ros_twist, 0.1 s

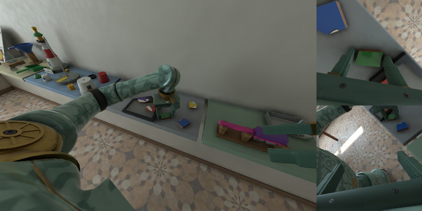R 434 -54 229, -19 80 -57, 92 -6 -39, 110. L 515 262 18, 0 0 -100, -71 70 0, 60. Camera 196 52 436, 57 46 -68, 62 -78 0

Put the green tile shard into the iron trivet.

right_twist: {linear: {x: 0.000, y: 0.000, z: 0.000}, angular: {x: 0.00, y: 0.00, z: 0.00}}
right_gripper: {position: 0.110}
left_twist: {linear: {x: 0.000, y: 0.000, z: 0.000}, angular: {x: 0.00, y: 0.00, z: 0.00}}
left_gripper: {position: 0.045}
